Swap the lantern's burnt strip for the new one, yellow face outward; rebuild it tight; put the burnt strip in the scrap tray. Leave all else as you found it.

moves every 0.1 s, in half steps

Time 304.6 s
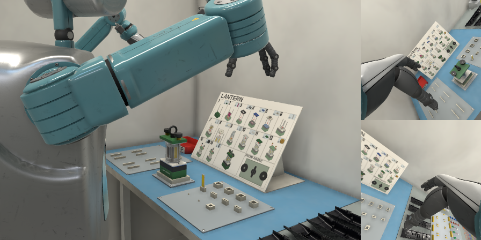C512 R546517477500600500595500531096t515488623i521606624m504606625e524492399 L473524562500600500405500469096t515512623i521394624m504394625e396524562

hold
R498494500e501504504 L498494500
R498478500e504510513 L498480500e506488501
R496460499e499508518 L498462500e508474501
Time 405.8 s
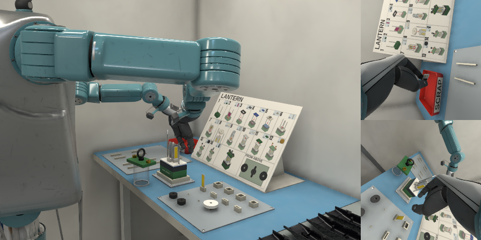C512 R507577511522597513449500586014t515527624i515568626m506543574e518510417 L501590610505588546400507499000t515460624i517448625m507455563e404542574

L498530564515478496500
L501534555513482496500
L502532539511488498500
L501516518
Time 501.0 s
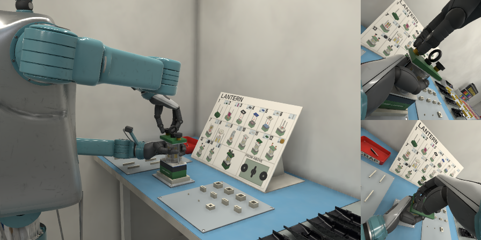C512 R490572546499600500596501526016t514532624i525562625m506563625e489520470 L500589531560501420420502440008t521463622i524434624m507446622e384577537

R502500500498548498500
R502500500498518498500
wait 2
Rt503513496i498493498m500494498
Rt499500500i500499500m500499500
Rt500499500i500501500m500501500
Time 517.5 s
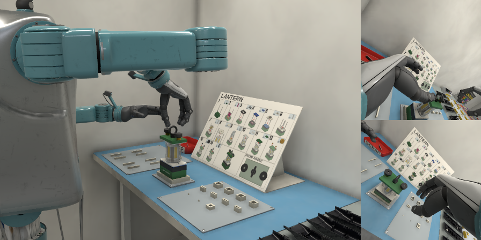C512 R497558513500600500585500553031t515524624i524570625m507569626e514503437 L475563570560500420420500440072t515497624i524409625m506409625e364562560

hold
hold
hold
R498498500
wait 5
L500500502
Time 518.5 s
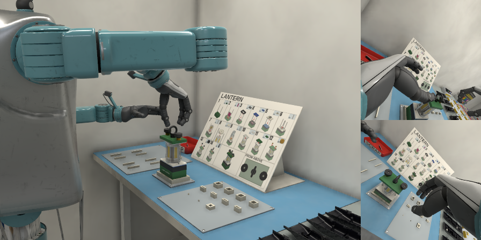C512 R497558513500600500585500553031t515524624i524570625m507569626e514503437 L475563570560500420420500440072t515497624i524409625m506409625e364563560

hold
hold
hold
hold
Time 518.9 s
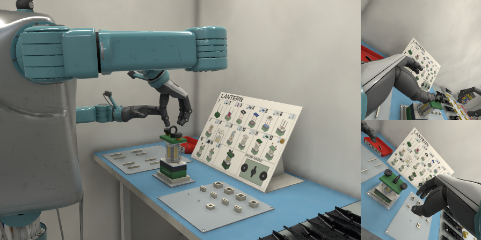C512 R497558513500600500585500553031t515524624i524570625m507569626e514503437 L475563570560500420420500440072t515497624i524409625m506409625e364562560

hold
hold
hold
hold
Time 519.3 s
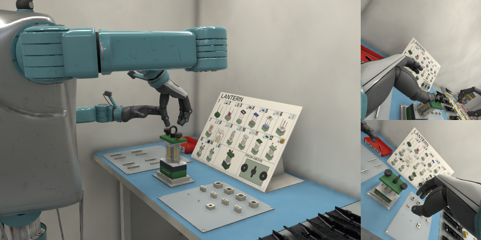C512 R497558513500600500585500553031t515524624i524570625m507569626e514503437 L475563570560500420420500440072t515497624i524409625m506409625e364562560

done
